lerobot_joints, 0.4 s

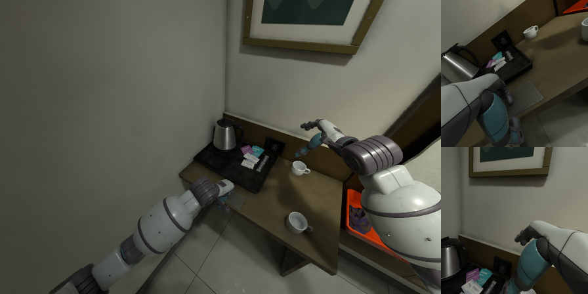R joints 29 44 0 131 24 -67 59, 678 -322 1082, 51 31 -80, 83 -40 38, 119, tips 21 -14 152, 30 128 154, 6 130 154. L joints 37 26 -44 117 18 -72 21, 567 -7 772, 1 0 -100, -85 52 -1, 20, tips 24 -30 133, 25 -87 135, 9 -54 93. Torso joints 496. Base. Head 2 42. Camera 189 3 1470, 74 3 -67, 4 -100 0
{"right_j1.pos": 28.9, "right_j2.pos": 43.9, "right_j3.pos": 0.2, "right_j4.pos": 131.0, "right_j5.pos": 24.3, "right_j6.pos": -67.2, "right_j7.pos": 59.3, "right_grip.pos": 100, "right_thumb_x.pos": 21.5, "right_thumb_y.pos": -13.8, "right_thumb_z.pos": 151.7, "right_index_x.pos": 30.2, "right_index_y.pos": 128.1, "right_index_z.pos": 154.1, "right_middle_x.pos": 5.8, "right_middle_y.pos": 130.1, "right_middle_z.pos": 154.2, "left_j1.pos": 36.7, "left_j2.pos": 26.3, "left_j3.pos": -43.9, "left_j4.pos": 116.8, "left_j5.pos": 18.1, "left_j6.pos": -72.3, "left_j7.pos": 20.9, "left_grip.pos": 17, "left_thumb_x.pos": 24.1, "left_thumb_y.pos": -30.1, "left_thumb_z.pos": 133.0, "left_index_x.pos": 25.3, "left_index_y.pos": -86.6, "left_index_z.pos": 134.9, "left_middle_x.pos": 8.5, "left_middle_y.pos": -54.4, "left_middle_z.pos": 93.5, "t1.pos": 496.5, "forward.pos": 0.0, "left.pos": 0.0, "turn_left.pos": 0.0, "pan.pos": 2.1, "tilt.pos": 42.0}

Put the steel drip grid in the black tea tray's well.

{"right_j1.pos": 28.9, "right_j2.pos": 43.9, "right_j3.pos": 0.2, "right_j4.pos": 130.9, "right_j5.pos": 24.3, "right_j6.pos": -67.1, "right_j7.pos": 59.3, "right_grip.pos": 100, "right_thumb_x.pos": 21.8, "right_thumb_y.pos": -13.6, "right_thumb_z.pos": 151.6, "right_index_x.pos": 30.4, "right_index_y.pos": 129.8, "right_index_z.pos": 153.6, "right_middle_x.pos": 5.8, "right_middle_y.pos": 130.4, "right_middle_z.pos": 154.2, "left_j1.pos": 36.5, "left_j2.pos": 26.2, "left_j3.pos": -44.0, "left_j4.pos": 116.3, "left_j5.pos": 17.8, "left_j6.pos": -71.6, "left_j7.pos": 20.8, "left_grip.pos": 16, "left_thumb_x.pos": 24.0, "left_thumb_y.pos": -30.1, "left_thumb_z.pos": 133.0, "left_index_x.pos": 25.3, "left_index_y.pos": -86.4, "left_index_z.pos": 134.7, "left_middle_x.pos": 8.6, "left_middle_y.pos": -54.4, "left_middle_z.pos": 93.5, "t1.pos": 496.4, "forward.pos": 0.0, "left.pos": 0.0, "turn_left.pos": 0.0, "pan.pos": 2.1, "tilt.pos": 42.0}
